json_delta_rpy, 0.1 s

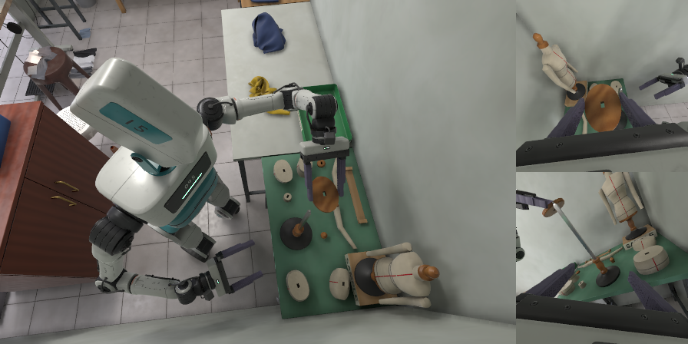R 416 -72 949, 54 82 -18, 55 -52 -65, 128. L 517 184 1200, 46 -55 -70, -76 -65 1, 82. Base. Camera 487 -127 1950, -22 33 -92, 85 52 -2

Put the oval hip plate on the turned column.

{"left": {"position": {"x": -2.6, "y": -13.6, "z": 2.7}, "rotation": {"roll": 0.5, "pitch": -0.3, "yaw": 0.0}, "grip": 0.56}}
